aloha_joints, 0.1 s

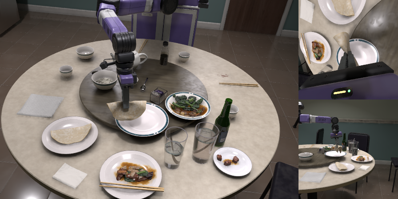R joints 45 96 -95 74 -83 78 99, 957 -98 114, 14 7 -99, -93 -32 -16, 4. Torso joints 312. Camera 1874 44 822, -81 -4 -59, -10 99 6
[0.790, 1.679, -1.660, 1.295, -1.451, 1.358, 1.736, 0.04, 0.312]

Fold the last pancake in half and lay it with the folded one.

[0.849, 1.638, -1.628, 1.256, -1.483, 1.248, 1.614, 0.05, 0.312]
